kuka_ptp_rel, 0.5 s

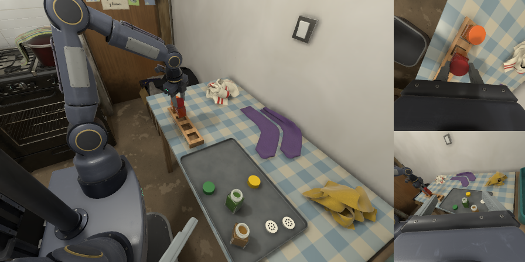R joints 32 -27 -13 125 57 75 86, 319 -265 1167, 71 64 -28, 60 -76 -24, 110. L joints 15 10 -2 105 -29 54 -58, 411 386 965, 10 12 -99, 82 55 15, 43. Torso joints 483. Base. Camera 264 -300 1453, 23 67 -70, 95 -32 1

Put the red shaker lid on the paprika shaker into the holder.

L: PTP_REL {A1 0.06, A2 -0.12, A3 -0.20, A4 0.17, A5 -0.19, A6 -0.17, A7 0.36}
L: GRIP(33.5)
